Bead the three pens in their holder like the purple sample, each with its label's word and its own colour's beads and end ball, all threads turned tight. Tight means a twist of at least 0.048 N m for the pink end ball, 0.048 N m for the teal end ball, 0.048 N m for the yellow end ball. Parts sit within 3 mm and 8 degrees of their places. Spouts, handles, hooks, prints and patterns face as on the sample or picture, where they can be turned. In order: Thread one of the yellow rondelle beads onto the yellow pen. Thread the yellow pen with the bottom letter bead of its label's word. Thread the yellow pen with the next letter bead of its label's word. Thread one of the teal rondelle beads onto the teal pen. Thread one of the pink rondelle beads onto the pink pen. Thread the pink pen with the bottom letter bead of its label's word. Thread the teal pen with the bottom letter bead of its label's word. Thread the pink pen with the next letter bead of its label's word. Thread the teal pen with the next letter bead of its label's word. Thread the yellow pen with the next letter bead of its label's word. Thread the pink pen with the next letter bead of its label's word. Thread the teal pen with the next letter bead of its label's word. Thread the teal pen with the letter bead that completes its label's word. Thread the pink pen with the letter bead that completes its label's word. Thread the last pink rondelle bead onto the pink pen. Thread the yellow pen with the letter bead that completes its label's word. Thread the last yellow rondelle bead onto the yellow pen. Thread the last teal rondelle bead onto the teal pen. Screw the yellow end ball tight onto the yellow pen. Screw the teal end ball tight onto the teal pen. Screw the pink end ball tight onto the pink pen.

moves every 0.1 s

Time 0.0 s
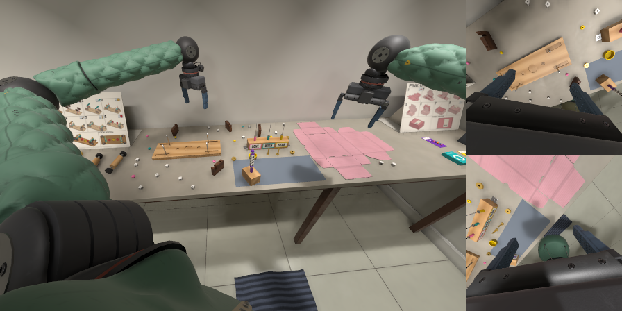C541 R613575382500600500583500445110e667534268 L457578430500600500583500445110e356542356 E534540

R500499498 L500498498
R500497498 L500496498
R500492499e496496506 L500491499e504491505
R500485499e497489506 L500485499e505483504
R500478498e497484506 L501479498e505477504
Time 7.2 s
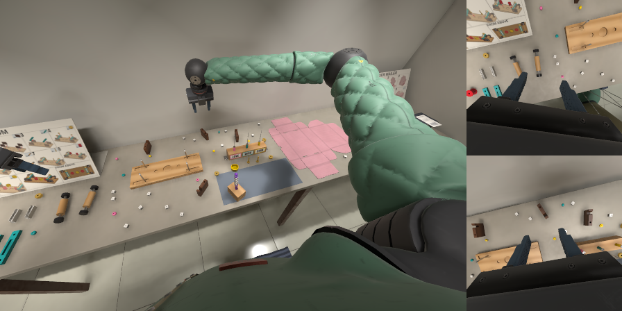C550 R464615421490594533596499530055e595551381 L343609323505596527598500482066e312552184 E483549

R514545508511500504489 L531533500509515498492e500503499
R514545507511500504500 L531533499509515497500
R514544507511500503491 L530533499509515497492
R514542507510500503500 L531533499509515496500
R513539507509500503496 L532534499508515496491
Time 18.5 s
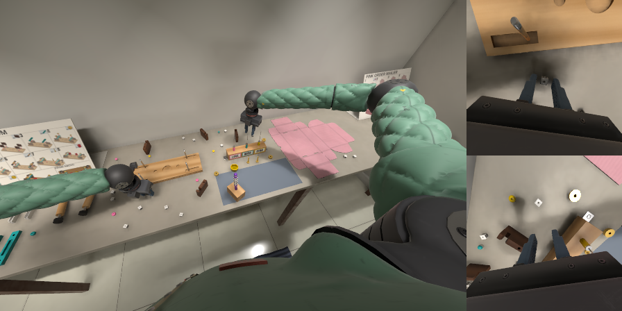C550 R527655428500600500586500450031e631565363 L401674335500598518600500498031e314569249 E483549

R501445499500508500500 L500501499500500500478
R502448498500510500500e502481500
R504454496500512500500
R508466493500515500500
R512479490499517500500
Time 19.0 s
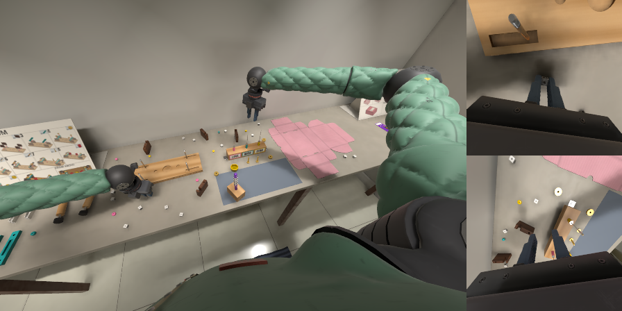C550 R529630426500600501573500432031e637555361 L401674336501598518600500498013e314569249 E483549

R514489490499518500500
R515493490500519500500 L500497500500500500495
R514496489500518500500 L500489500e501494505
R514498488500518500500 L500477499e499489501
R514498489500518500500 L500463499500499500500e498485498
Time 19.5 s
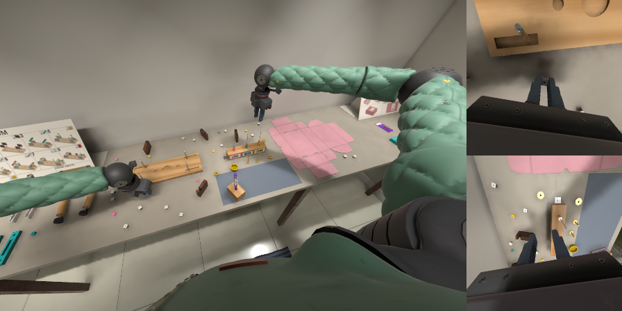C550 R536627421500600500546500411031e644555355 L401670336500598518600500498013e313566248 E483549

R515498489500518500500 L502454499500498500500e498482498
R514498489500518500500 L509451503500497500500
R514499489500518500500 L518453508500496500500
R514500489500518500500 L531466516499496500500
R515499489500518500500e507499493 L541479522500497500500e518496554
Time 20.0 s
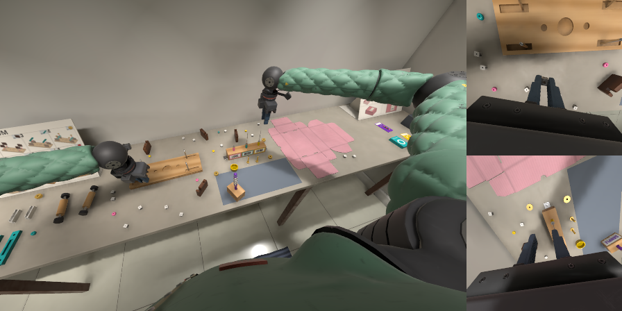C550 R544626416500600500513500401031e651555349 L409646340499598518600500504013e314558254 E483549

R515499489500518500500e509498492 L546486525500497500500e524498561
R514499489500518500500e509499492 L547487524500496500500e527500560
R514499488500518500500 L547488523501496500500e529501557
R513498487500518500500 L546488523501496500500e530500554
R514500487500518500500 L546488523500496499500e534500553
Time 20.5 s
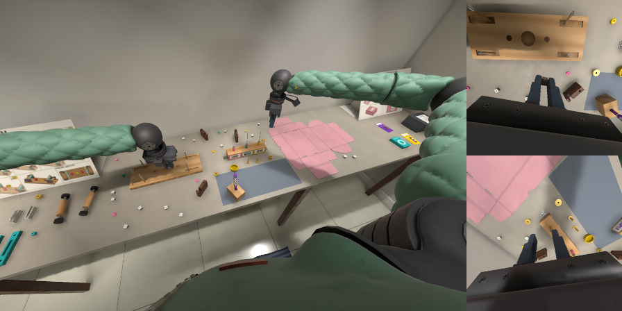C550 R552627409500600500477500403031e658554341 L434640354497598518599501511013e328557285 E483549

R513503488500518500500 L546488523500496499500e534500549
R512507490500518500500 L545487524501496500500e538500548
R511514491500518500500 L545488524501496500500e537501544
R508528492500515500500 L545489523500496499500e540502542
R504540495500512500500 L545488523500495500500e540498540
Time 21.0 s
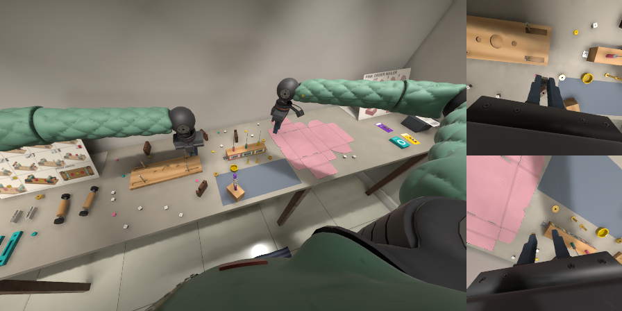C550 R558636404500600500447500415031e662556336 L459634367496598517598500519013e347556309 E483549

R502550496500509500500 L546488524500495500500
R500550498500507500500 L546486524501495500500
R499550499501507500500e493512509 L545488522501496499500e545500533
R499545499501506500500e488515512 L541489521501496499500
R499533499500504500500 L531490516500497500500
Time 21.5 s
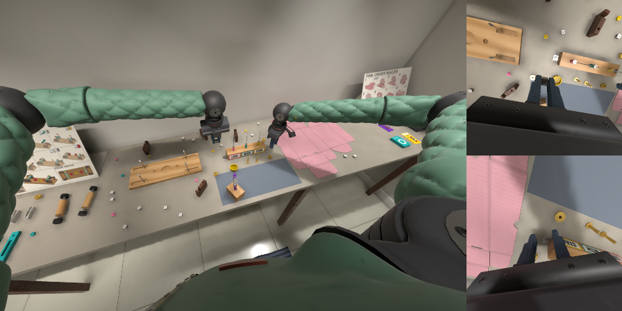C550 R559662404500600500435500424031e659564339 L484628380495598517596500528013e370553327 E483549

R499523498500503500500 L521493509500498500500
R499510498 L510496504
hold
hold
hold
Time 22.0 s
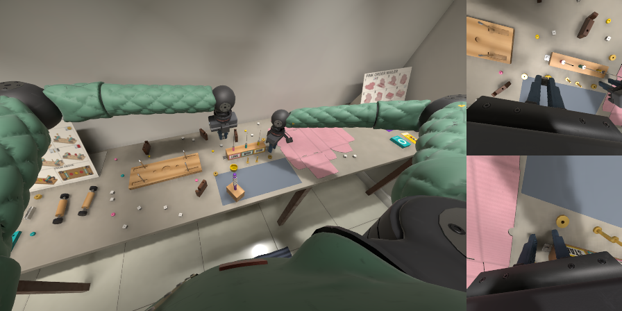C550 R558669403500600500433500426031e658566340 L490626383495598517595500530013e375553331 E483549

hold
hold
R499498500
hold
R498498499
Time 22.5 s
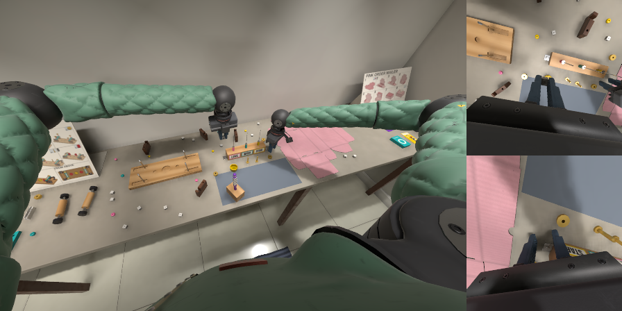C550 R558669404500600500433500426031e657566340 L490626383495598517595500530013e375554331 E483549

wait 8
R499498498 L499498498
hold
hold
L499498499
hold
R500496499
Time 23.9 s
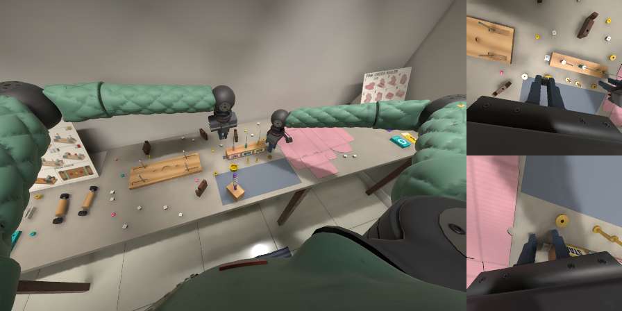C550 R558669404500600500433500426031e657566340 L490626383495598517595500530013e375553330 E483549

R500488499
R499478499
R499466498500499500500
R499455498
R500449498500498499500
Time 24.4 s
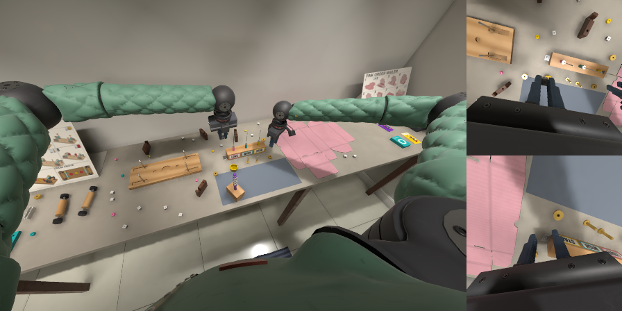C550 R558655403499600500433500425031e660563337 L490626383495598517595500530013e375553330 E483549

R499447499500497499500e501486500
R496448503500497500500e497486504
R492450509500496500500e493487509
R483462520500493500500
R475474532500491500500
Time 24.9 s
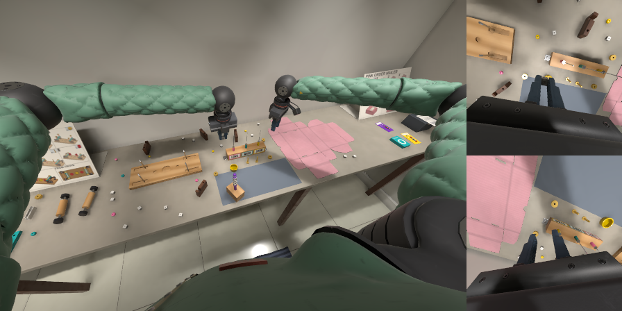C550 R554630409500600501440500420031e659555339 L490626384495598517595500530013e375554331 E483549

R470486538500490500500
R469494540500490499500
R468498540500489499500e458500537
R469498539500489500500e456500535
R468497540501489500500e455503533
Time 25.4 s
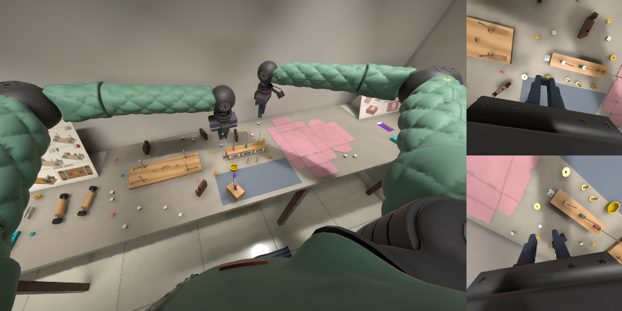C550 R538626431500600499457500410031e640554357 L490626383495598517595500530013e376553330 E483549

R468500539501490500500e454504531
R470509538501490500500
R474518534501491500500
R482532523501493500500
R490544512501495500500
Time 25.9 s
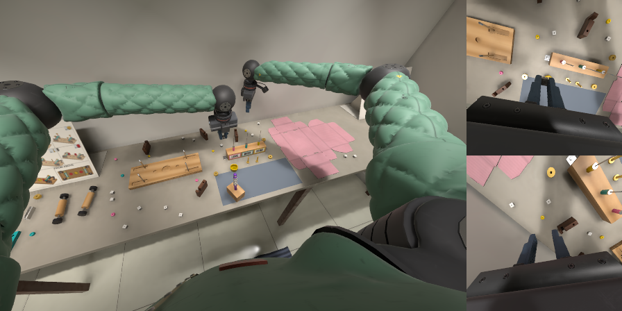C550 R524635450500600499474500404031e620558369 L490626383495598517595500530013e376553330 E483549

R497550504501497500500
R500550499501498500500
R500548498e483525505
R499545498501499500500e484522504
R499534499501499500500
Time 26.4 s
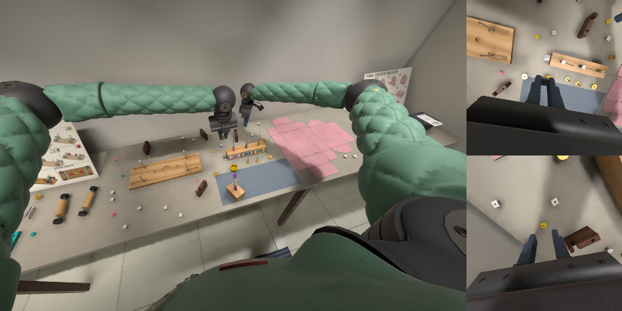C550 R523662451500600500478500403031e614570370 L490626383495598517595500530013e376553330 E483549

R500522499500499500500
R500509499
R500502498
hold
hold
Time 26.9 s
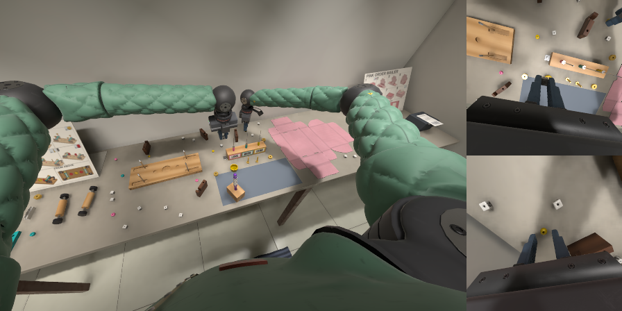C550 R523669451500600500478500402031e614573370 L490626383495598517595500530013e376553330 E483549

hold
hold
hold
R500504499
R501510500
R501512500
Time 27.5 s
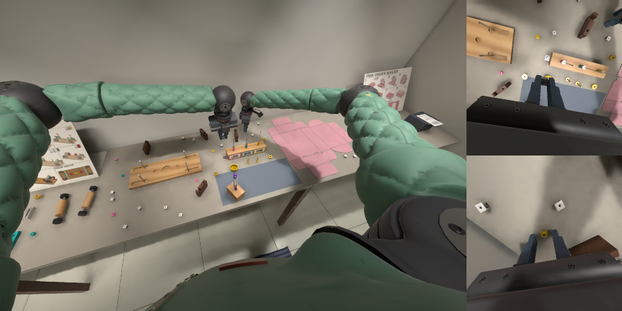C550 R523672451500600500478500402031e613574371 L490626383495598517595500530013e376553330 E483549

R500509499
R499504499
R500500499
hold
R500498498500500500479
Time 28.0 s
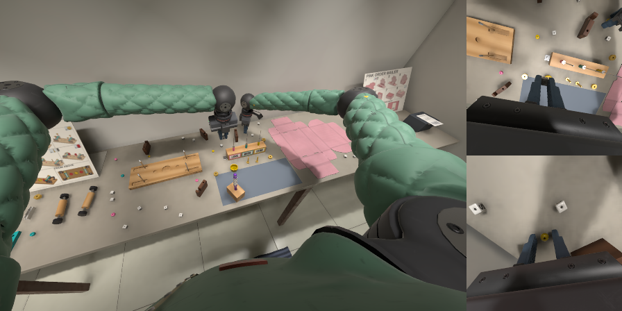C550 R523675451500600500478500402031e612576371 L490626383495598517595500530013e376553330 E483549

hold
hold
hold
R499496499
R499488499500500500494
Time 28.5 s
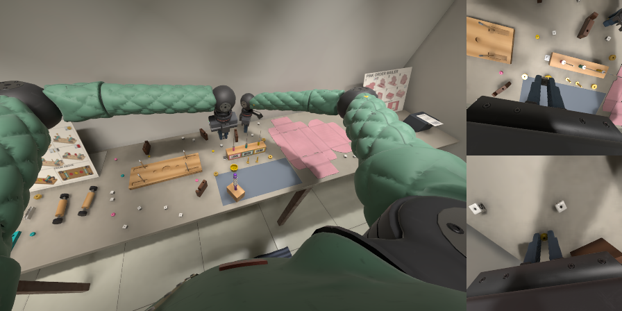C550 R523674451500600500478500402015e612575371 L490626383495598517595500530013e376553330 E483549

R500477499500499500500
R500464499500494500500
R499454498500489500500
R500453495500486500500
R502459492500483500500e502484501
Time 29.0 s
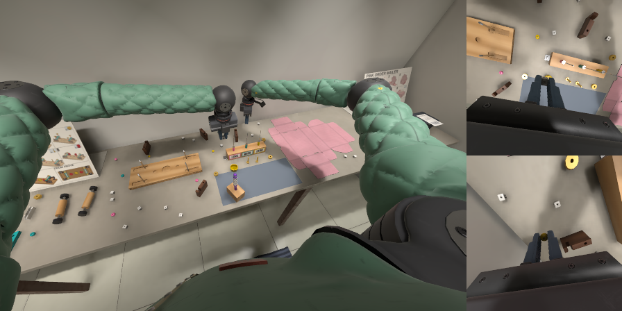C550 R524654450500600500496500400015e617568370 L490626383495598517595500530013e376553330 E483549

R503468489500481500500
R504476487500482500500
R505483484500482500500
R504486483500482500500
R505489483500482500500
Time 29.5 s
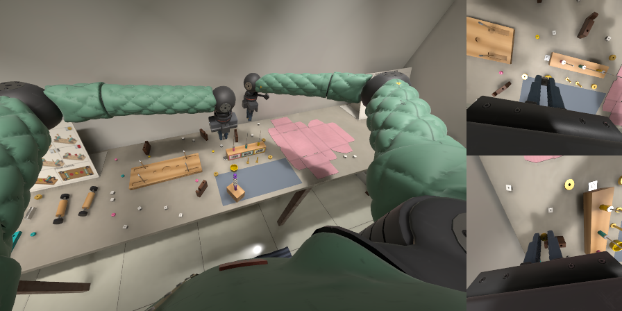C550 R526644443500600501531501405015e624562366 L490627383495598517595500530013e376554330 E483549

R505490483499482500500
R505490482499482499500
R505490482500481499500
R505491483500482500500
R505491483500482500500
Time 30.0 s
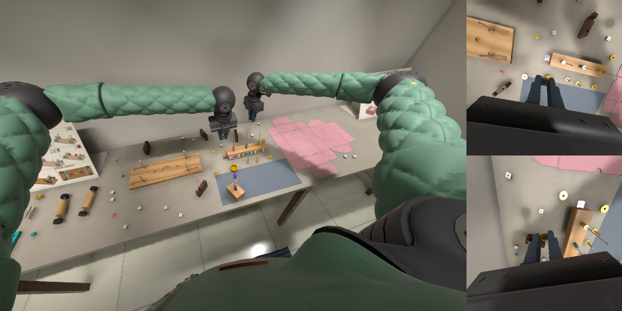C550 R529640434500600500562500421015e631560363 L490627383495598517595500530013e376554330 E483549

R505491483500482500500
R504491484500482500500e505496497
R505491484500482500500
R504491484500482500500
R504491484500481500500
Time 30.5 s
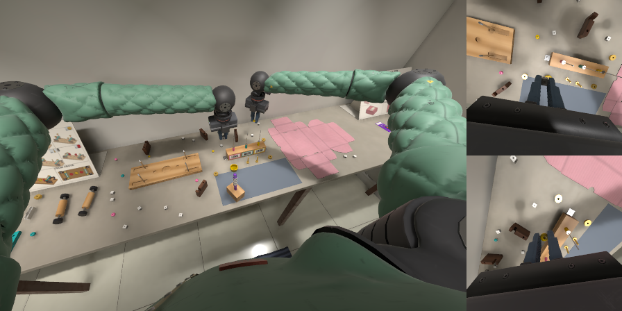C550 R532635426500600501585501447015e637557359 L490626383495598517595500530013e376553330 E483549

R504492485500482500500
R504492485499482500500
R504492485499482499500
R504492485500482499500
R504492485500482500500
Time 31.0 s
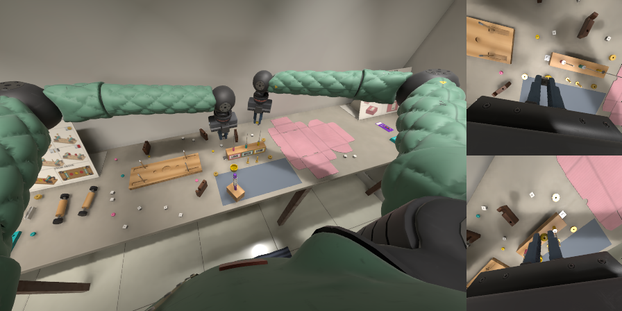C550 R535632418500600500598500480015e642556355 L490626383495598517595500530013e376553330 E483549

R504492485500482500500
R505492486500482500500e504497497
R504492486500482500500e504497497
R503491486500482500500e504498497
R503493486500482500500
